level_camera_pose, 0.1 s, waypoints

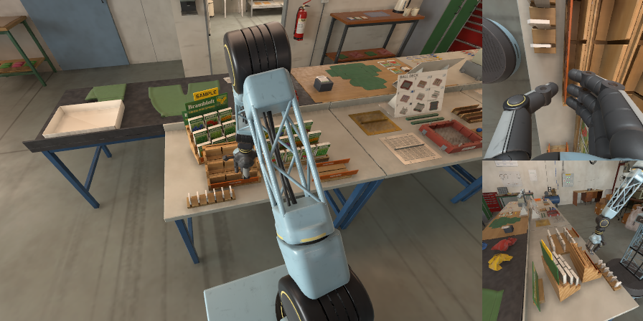R 12 849 715, -4 100 9, -19 -9 98, 15, tips 0 -20 176, 30 19 178, 0 18 178, -30 19 178. Base. Camera 982, 0 73 68, 100 0 0
R503712429496600509481491598015t500500500i500500500m500500500r500500500 B500500500

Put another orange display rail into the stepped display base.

R523713431496599510481489598015
